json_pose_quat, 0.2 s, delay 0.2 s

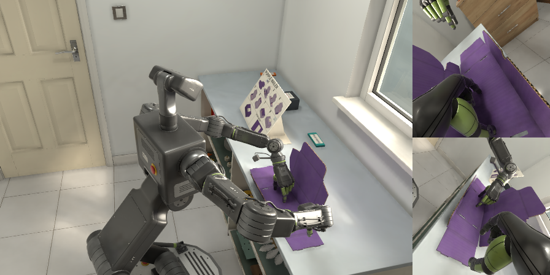R 358 -430 879, 24 1 -97, 38 92 10, 33, tips 15 12 125, 15 78 126, 6 44 74, -10 41 65, -21 39 59. L 470 -173 777, 5 -2 -100, 23 97 -1, 47, tips 16 -3 124, 15 -88 125, 6 -43 74, -10 -40 66, -22 -39 60. Base. Camera -444 -1024 1905, 43 70 -56, 86 -52 1
{"right": {"position": [0.358, -0.430, 0.879], "rotation": [0.119, 0.198, 0.973, 0.027], "gripper": 0.033, "thumb": [0.015, 0.012, 0.125], "index": [0.015, 0.078, 0.126], "middle": [0.006, 0.044, 0.074], "ring": [-0.010, 0.041, 0.065], "little": [-0.021, 0.039, 0.059]}, "left": {"position": [0.470, -0.173, 0.777], "rotation": [0.027, 0.114, 0.993, -0.007], "gripper": 0.047, "thumb": [0.016, -0.003, 0.124], "index": [0.015, -0.088, 0.125], "middle": [0.006, -0.043, 0.074], "ring": [-0.010, -0.040, 0.066], "little": [-0.022, -0.039, 0.060]}, "base": [0.000, 0.000, 0.000]}

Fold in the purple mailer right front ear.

{"right": {"position": [0.360, -0.427, 0.879], "rotation": [0.122, 0.193, 0.973, 0.025], "gripper": 0.037, "thumb": [0.015, 0.011, 0.125], "index": [0.014, 0.083, 0.126], "ring": [-0.010, 0.041, 0.066]}, "left": {"position": [0.471, -0.170, 0.769], "rotation": [0.025, 0.113, 0.993, -0.004], "gripper": 0.046, "thumb": [0.015, -0.006, 0.124], "index": [0.014, -0.090, 0.125], "middle": [0.006, -0.043, 0.075], "ring": [-0.010, -0.040, 0.067], "little": [-0.021, -0.039, 0.060]}, "base": [0.000, -0.001, -0.002]}
